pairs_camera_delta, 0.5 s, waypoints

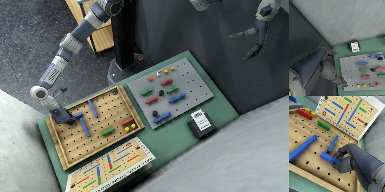R -424 130 983, 9 30 95, 52 79 -31, 9, tips 16 35 124, 24 59 126, 5 58 125, -10 43 56, -22 42 51. L 422 -218 746, -49 28 83, -64 -76 -12, 96, tips 15 12 123, 21 -106 124, 4 -106 125, -13 -107 122, -28 -104 102. Base. Camera 1035, 8 -38 -92

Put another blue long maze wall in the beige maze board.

R: position x=+2 y=-3 z=-8 grip=+15 thumb thumb_x=+0 thumb_y=-9 thumb_z=+0 index index_x=+0 index_y=+10 index_z=+0 middle middle_x=+0 middle_y=+9 middle_z=+0 ring ring_x=+0 ring_y=-1 ring_z=+2 little little_x=+0 little_y=-1 little_z=+1 | L: position x=+0 y=+0 z=+0 rotation rx=+0.0 ry=-0.1 rz=+0.0 | base forward=+0 left=+0 turn_left=+0.0
